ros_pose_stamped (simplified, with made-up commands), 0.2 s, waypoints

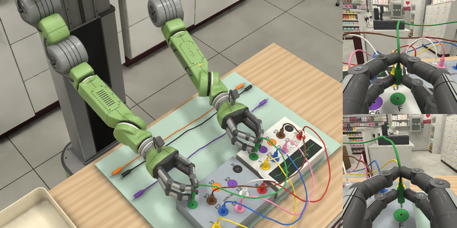R 711 -201 130, 100 -1 -3, -1 -100 0, 0, tips 18 -5 147, 18 6 148, -18 12 147, -18 -10 146. L 717 36 123, 97 -25 -3, -25 -97 1, 0, tips 18 5 147, 18 -7 148, -18 -13 147, -18 9 148. Base. Camera 1128 -628 1082, -50 44 -75, 67 75 -1
right_pose: {position: {x: 0.7110, y: -0.2013, z: 0.1298}, orientation: {x: 0.718, y: -0.003, z: 0.696, w: 0.001}}
right_gripper: {position: 0.0000}
right_thumb: {thumb_x: 0.0183, thumb_y: -0.0054, thumb_z: 0.1475}
right_index: {index_x: 0.0184, index_y: 0.0059, index_z: 0.1478}
right_middle: {middle_x: -0.0184, middle_y: 0.0123, middle_z: 0.1467}
right_ring: {ring_x: -0.0184, ring_y: -0.0098, ring_z: 0.1464}
left_pose: {position: {x: 0.7169, y: 0.0357, z: 0.1231}, orientation: {x: 0.713, y: -0.088, z: 0.690, w: 0.089}}
left_gripper: {position: 0.0000}
left_thumb: {thumb_x: 0.0181, thumb_y: 0.0047, thumb_z: 0.1470}
left_index: {index_x: 0.0184, index_y: -0.0075, index_z: 0.1475}
left_middle: {middle_x: -0.0184, middle_y: -0.0130, middle_z: 0.1466}
left_ring: {ring_x: -0.0184, ring_y: 0.0085, ring_z: 0.1481}
base: {forward: 0.0000, left: 0.0000, turn_left: 0.000}

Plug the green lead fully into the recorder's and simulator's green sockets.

right_pose: {position: {x: 0.7120, y: -0.2013, z: 0.1283}, orientation: {x: 0.716, y: -0.002, z: 0.699, w: 0.002}}
right_thumb: {thumb_x: 0.0184, thumb_y: 0.0040, thumb_z: 0.1432}
right_index: {index_x: 0.0184, index_y: -0.0069, index_z: 0.1421}
right_middle: {middle_x: -0.0184, middle_y: 0.0021, middle_z: 0.1429}
right_ring: {ring_x: -0.0184, ring_y: -0.0003, ring_z: 0.1423}
left_pose: {position: {x: 0.7160, y: 0.0349, z: 0.1204}, orientation: {x: 0.709, y: -0.090, z: 0.694, w: 0.090}}
left_gripper: {position: 0.0002}
left_thumb: {thumb_x: 0.0182, thumb_y: -0.0025, thumb_z: 0.1438}
left_index: {index_x: 0.0184, index_y: 0.0037, index_z: 0.1425}
left_middle: {middle_x: -0.0184, middle_y: -0.0030, middle_z: 0.1428}
left_ring: {ring_x: -0.0184, ring_y: -0.0051, ring_z: 0.1420}
base: {forward: 0.0004, left: -0.0003, turn_left: 0.000}
